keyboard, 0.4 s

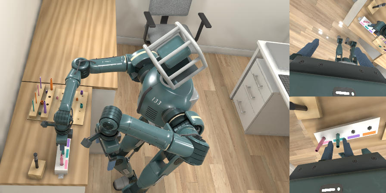R -151 1313 845, 0 100 -1, -7 1 100, 30. L 39 978 612, 0 100 0, -42 0 91, 110. Base. Camera 1428, 14 72 68, 98 -19 0

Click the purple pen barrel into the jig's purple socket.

R> a19 r42 w34
